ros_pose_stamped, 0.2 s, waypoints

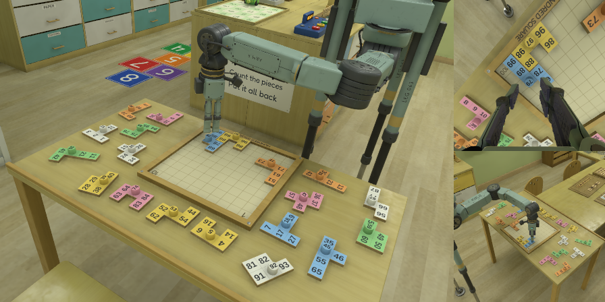R 534 -433 77, 0 0 -100, 85 53 0, 40. Base. Camera 1406 -143 603, -80 -21 -56, -30 95 8
pose: {position: {x: 0.5337, y: -0.4326, z: 0.0771}, orientation: {x: 0.485, y: 0.875, z: -0.001, w: 0.000}}
gripper: {position: 0.0397}
base: {forward: 0.0000, left: 0.0000, turn_left: 0.000}

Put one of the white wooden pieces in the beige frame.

pose: {position: {x: 0.5331, y: -0.4322, z: 0.1006}, orientation: {x: 0.485, y: 0.875, z: 0.000, w: -0.002}}
